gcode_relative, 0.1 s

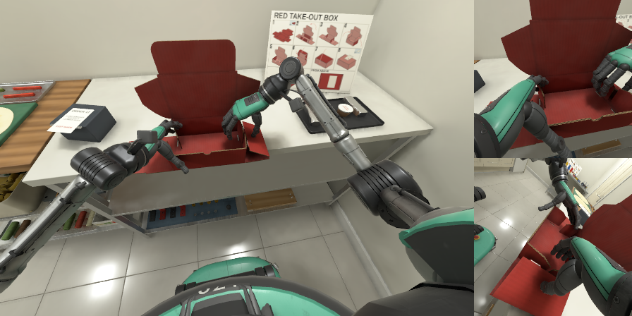R 499 -108 57, 1 8 -100, 2 100 8, 63, tips 15 7 124, 21 85 125, 4 85 125, -13 86 121, -27 88 110. L 474 73 57, 21 -59 -78, -98 -11 -18, 96, tips 15 33 110, 21 -124 112, 7 -125 113, -16 -124 112, -28 -115 95. Base. Head -11 46. Camera 131 -15 429, 59 -13 -79, -18 -98 2

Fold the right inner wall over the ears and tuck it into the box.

T1 G91 G1 X-0.2 Y0.0 Z9.8 A0.0 B0.0 C0.0 S62.9
T2 G91 G1 X0.3 Y1.3 Z0.1
